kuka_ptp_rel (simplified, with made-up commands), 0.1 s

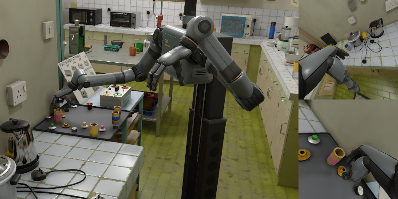R joints 9 33 -8 85 20 -53 22, 606 -413 59, 4 -1 -100, 98 -18 4, 35, tips 17 21 123, 26 73 125, 6 72 124, -13 40 66. L joints -14 63 55 131 81 -102 16, 382 472 457, 0 0 -100, -100 0 0, 96, tips 17 13 122, 29 -106 123, 6 -107 125, -18 -107 121. Torso joints 799. Base. Camera 879 1476 791, -38 -87 -33, -92 38 5

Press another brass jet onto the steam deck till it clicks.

R: PTP_REL {A1 0.05, A2 -0.13, A3 -0.11, A4 -0.46, A5 -0.09, A6 0.39, A7 -0.03}
L: PTP_REL {A1 0.01, A2 0.03, A3 -0.05, A4 -0.04, A5 -0.02, A6 0.03, A7 0.00}
